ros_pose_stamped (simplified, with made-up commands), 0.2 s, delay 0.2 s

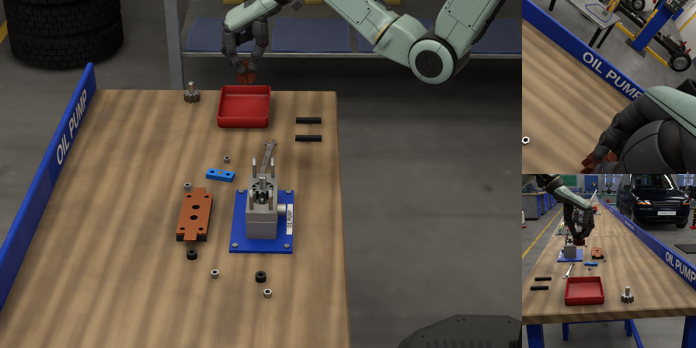R 605 -215 1001, 0 1 -100, 100 1 0, 2, tips 20 45 149, 31 66 150, 8 68 151, -13 52 68. Base. Camera 471 1494 1859, 5 -83 -56, -100 -5 -2
pose: {position: {x: 0.6052, y: -0.2154, z: 1.0013}, orientation: {x: -0.703, y: -0.711, z: -0.001, w: 0.004}}
gripper: {position: 0.0024}
thumb: {thumb_x: 0.0201, thumb_y: 0.0454, thumb_z: 0.1488}
index: {index_x: 0.0308, index_y: 0.0661, index_z: 0.1497}
middle: {middle_x: 0.0083, middle_y: 0.0676, middle_z: 0.1505}
ring: {ring_x: -0.0134, ring_y: 0.0517, ring_z: 0.0677}
base: {forward: 0.0000, left: 0.0000, turn_left: 0.000}

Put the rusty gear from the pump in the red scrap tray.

pose: {position: {x: 0.6180, y: -0.3021, z: 1.0024}, orientation: {x: -0.704, y: -0.710, z: 0.000, w: 0.001}}
gripper: {position: 0.0005}
thumb: {thumb_x: 0.0201, thumb_y: 0.0570, thumb_z: 0.1448}
index: {index_x: 0.0293, index_y: 0.0608, index_z: 0.1477}
middle: {middle_x: 0.0078, middle_y: 0.0604, middle_z: 0.1474}
ring: {ring_x: -0.0134, ring_y: 0.0518, ring_z: 0.0677}
base: {forward: 0.0001, left: 0.0000, turn_left: 0.000}
